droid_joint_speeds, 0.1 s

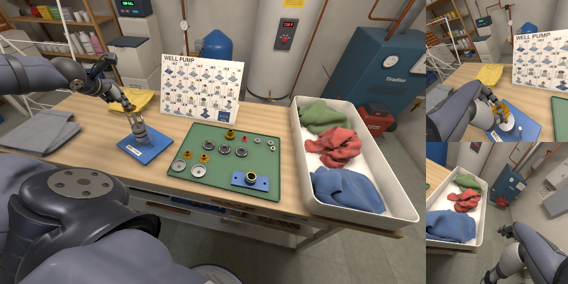R joints -21 123 22 116 89 -47 49, 516 -325 274, 0 0 -100, 100 0 0, 96, tips 15 -12 123, 21 106 124, 4 106 125, -13 107 122, -28 104 102. L joints 46 127 -65 116 76 -34 82, 354 610 226, 32 -18 -93, -48 -88 0, 7, tips 15 -31 124, 16 -60 126, 6 -45 63, -10 -43 56, -22 -42 51. Torso joints 714. Base. Head 36 47. Camera 115 47 586, 55 40 -73, 59 -81 0

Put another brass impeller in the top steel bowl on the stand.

[0.00, 0.00, 0.00, 0.00, 0.00, 0.00, 0.01, 0.00, 0.000, 0.000, 0.000, 0.000, 0.000, 0.000, 0.000, 0.000, 0.000, 0.000, 0.000, 0.000, 0.000, 0.000, 0.000, 0.05, -0.08, -0.24, -0.04, -0.20, 0.29, -0.05, 1.00, 0.000, 0.000, 0.000, 0.000, 0.000, 0.000, 0.000, 0.000, 0.000, 0.000, 0.000, 0.000, 0.000, 0.000, 0.000, 0.000, 0.000, 0.000, 0.00, 0.00, 0.00]
